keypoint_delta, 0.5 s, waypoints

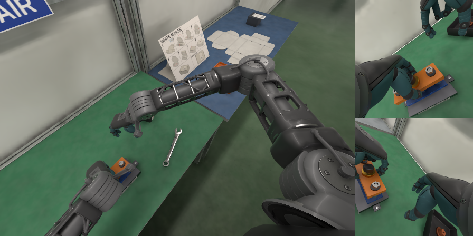R -208 556 288, 0 100 0, -99 0 15, 65, tips 15 7 125, 24 87 126, 6 87 125, -10 40 66. L -256 600 135, 0 100 2, 79 1 -62, 44, tips 16 -15 125, 24 -73 126, 7 -74 125, -10 -43 56. Base. Camera 701, 0 83 55, 100 0 0

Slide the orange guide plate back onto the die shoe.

R513496497505500519495500481t500500500i500500500m500500500r500500500 L499499500506501497494501505t500505500i500495500m500495500r500500500 B500500500
